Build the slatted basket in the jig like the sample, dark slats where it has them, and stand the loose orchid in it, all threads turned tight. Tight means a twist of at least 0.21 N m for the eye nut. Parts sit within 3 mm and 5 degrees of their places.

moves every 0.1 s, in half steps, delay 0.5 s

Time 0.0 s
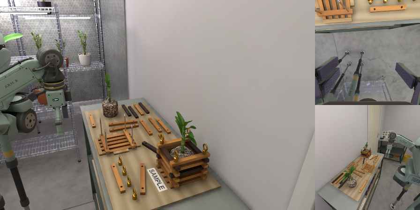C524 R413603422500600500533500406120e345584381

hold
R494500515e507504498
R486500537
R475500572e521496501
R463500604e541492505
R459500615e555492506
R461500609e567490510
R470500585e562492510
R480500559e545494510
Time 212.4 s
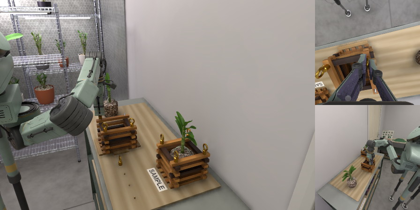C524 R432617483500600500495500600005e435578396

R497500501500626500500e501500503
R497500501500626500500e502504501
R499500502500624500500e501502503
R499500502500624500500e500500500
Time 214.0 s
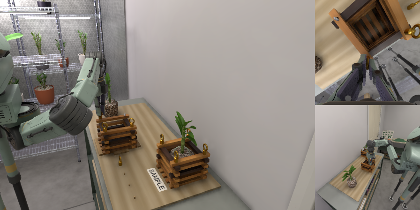C524 R432617483500600500467500406005e435578396

R500500500500504500500
hold
hold
R502500501500498500530
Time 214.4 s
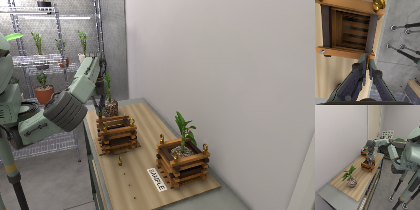C524 R432617483500600500412500453005e432574395

R502500501500494500500
R500500500500480500500
R500500500500464500500
R500500500500440500500
R500500500500414500500
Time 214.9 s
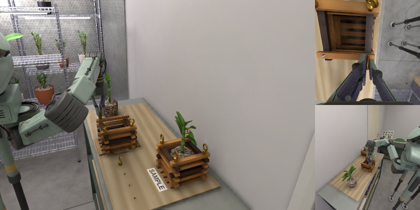C524 R432617483500600500410500457005e432575395

R499502502500392500500e540552519
R499502502500380500500e524532515
R498500499500376500500e510512508
R498498499500374500500e503504503
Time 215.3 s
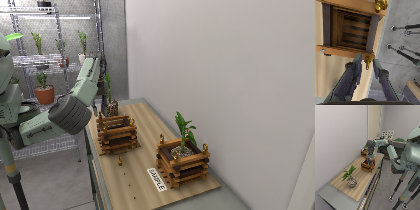C524 R432617483500600500419500441031e434578396

R500500500500374500500e501500503
R500500500500374500500e499498502
R500500500500376500500e500498500
R500500500500372500500e496494499
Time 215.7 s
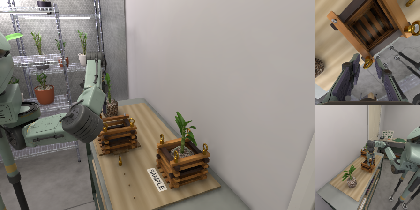C524 R432618484500600500483500402036e441587399

R500500500500374500500e495494496
R501500498500372500500e497496497
R501500498501376498500e500502500
R500500500501374498500e504506501
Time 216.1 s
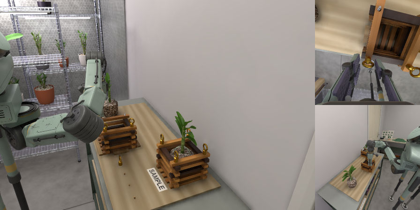C524 R431617484500600500565500424036e442587399

R500500500500372500500e504506501
R500500500500374500500e503504503
R501500498500372500500e497498497
R500500500500374500500e497496497
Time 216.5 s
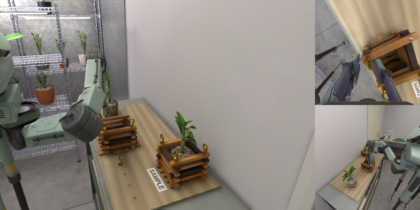C524 R432617483500600500600500502036e441587399

R500500500500372500500e498496499
R500500500500374500500e500500500
R500500500500376500500e499500497
R500500500500374500500e500500500
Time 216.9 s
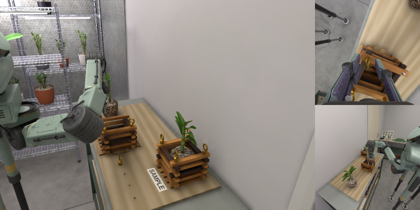C524 R432618483500600500561500579036e442588399

R502500501500372500500e502502501
R502500501500378500500e509514505
R500500500500392500500e517526513
R500500500500412500500e509512505
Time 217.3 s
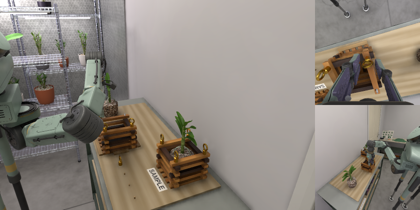C524 R432617483500600500477500597036e442587399

R500500500500450500500
Re495494496
R500500500500498500500
hold
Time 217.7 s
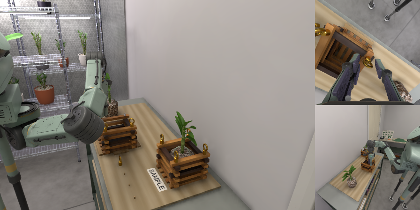C524 R432617483500600500411500545036e442588399

R499500502500500500464
R500500500500504500500
R500500500500510500500
R500500500500520500500
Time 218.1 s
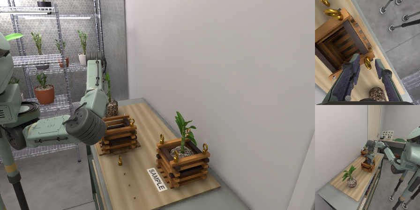C524 R432618483500600500401500516036e443590400

R500500500500534500500e485476490
R500500500500558500500
R501500498500580500500e462448477
R501500498501600498500e460450481
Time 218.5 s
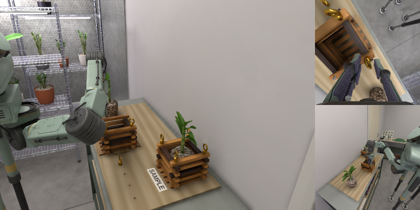C524 R432617483500600500402500518027e443590400

R501500498500614500500e473468488
R498500499500622500500e489486496
R498500499500624500500e494492498
R498500499500624500500e500500500
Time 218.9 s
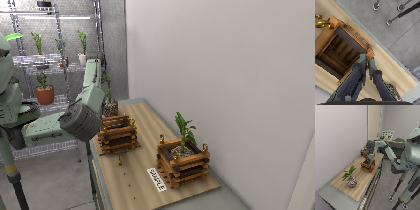C524 R432617483500600500412500547006e440585398

R498500499500624500500e502504501
R498500499500626500500e502502501
R498500499500624500500e499498502
R497500501500624500500e499498502
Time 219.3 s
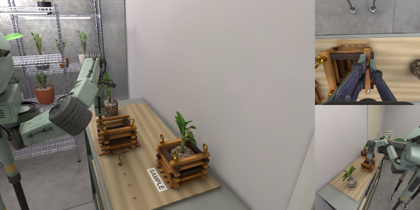C524 R432618483500600500474500596005e435578395

R497500501500626500500e503504503
R499500502500624500500e505504504
R499500502500626500500e504502501
R499500502500624500500e498496499
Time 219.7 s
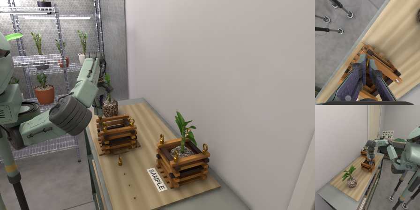C524 R432618483500600500557500582005e435578395

R499500502500624500500e504502501
R499500502500624500500e504504501
R501500503500624500500e500498500
R501500503500626500500e494494498
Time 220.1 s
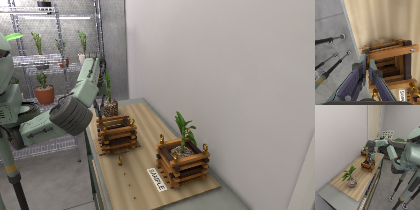C524 R432618483500600500600500507005e435578396

R501500503500624500500e494494498
R501500503500624500500e502502501
R502500501500626500500e504504501
R502500501500626500500e503502499
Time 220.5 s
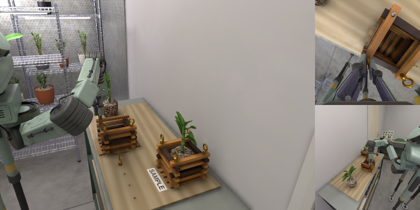C524 R431618483500600500569500428005e435579396

R502500501500622500500e500500500
R502500501500612500500e487486495
R502500501500596500500
R502500501500560500500
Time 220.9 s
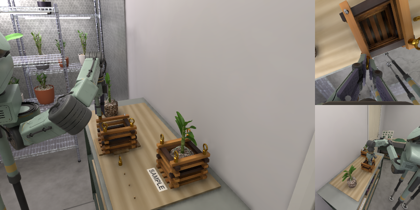C524 R431618483500600500488500401005e434578396

hold
hold
hold
R502500501500498500530
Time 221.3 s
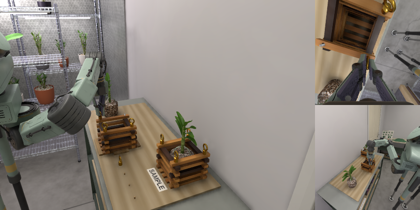C524 R432618483499600500419500441005e434577395

R502500501500494500500
R502500501500480500500
R500500500500464500500
R500500500500440500500
R500500500500414500500
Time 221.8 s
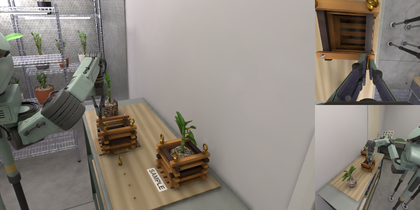C524 R432618483499600500410500456005e430573395

R500502500500392500500
R500502500500382500500e533544519
R498500499500378500500e512514509
R498498499501372498500e500498504
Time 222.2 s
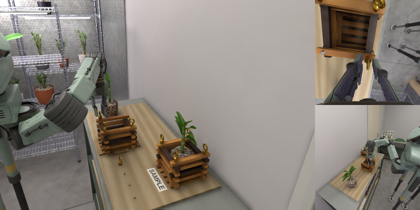C524 R432618484499600500416500445027e432575395

R498500499501376498500e501500503
R500502500500376500500e503504503
R500500500500374500500e503504503
R500500500500374500500e503504503
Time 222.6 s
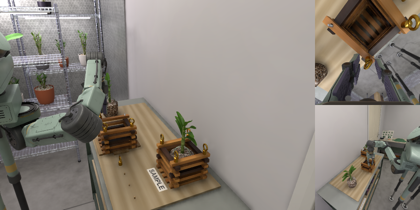C524 R432618484499600500471500404036e441587399

R500500500500374500500e498496499
R500500500498374499500e496494499
R501500498500376500500e496496499
R500500500500372500500e499498497
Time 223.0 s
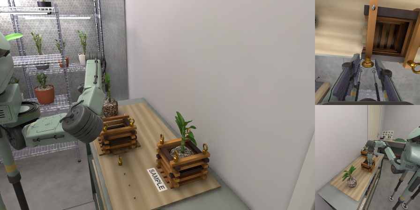C524 R432618483500600500557500418036e442587399

R500500500500372500500e499498497
R500500500500374500500e500500500
R501500498500372500500e500504500
R501500498500374500500e503506499
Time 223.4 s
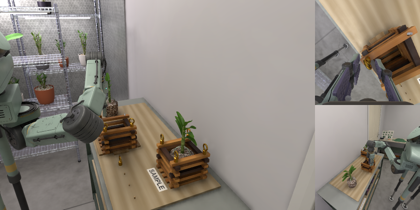C524 R432618483500600500600500491036e442587399

R500500500500372500500e497496497
R500500500500374500500e497496497
R500500500500376500500e500500500
R502500501500372500500e504504501
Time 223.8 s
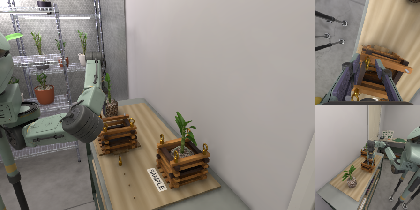C524 R432618483500600500569500572036e442587399

R502500501500372500500e502502501
R500500500500376500500e505508504
R500500500500394500500e509514505
R500500500500412500500e515522512
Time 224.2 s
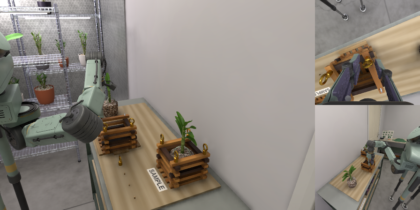C524 R432618483500600500488500599036e441587399

R500500500500448500500
hold
hold
hold
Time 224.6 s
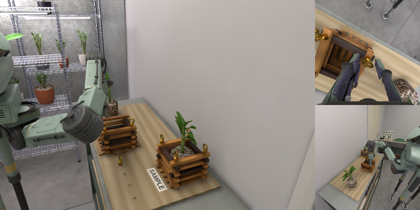C524 R432618483500600500416500554036e442588399

R500500500500504500464
R500500500500510500500
R500500500500520500500
R500500500500534500500e485478488
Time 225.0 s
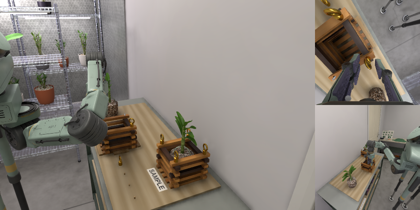C524 R432618483500600500401500515036e444592401

R500500500500554500500
R500500500500574500500e467454479
R500500500500596500500e455440477
R501500498500612500500e458446480
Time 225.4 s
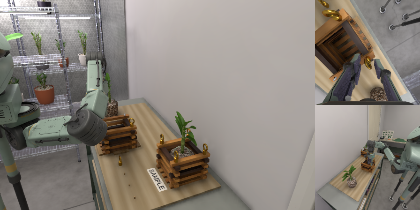C524 R432618483500600500402500520029e444591401

R501500498500620500500e476470491
R500500500500618500500e500500500
R500500500500618500500e506508502
R498500499500618500500e502502501
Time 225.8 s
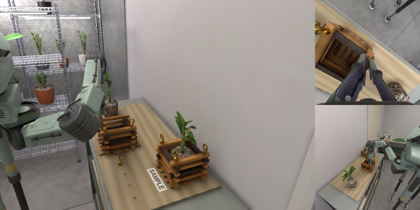C524 R432618483500600500419500558006e440585398

R498500499500618500500e498498499
R498500499500620500500e498498499
R498500499500618500500e499498502
R498500499500620500500e501500503
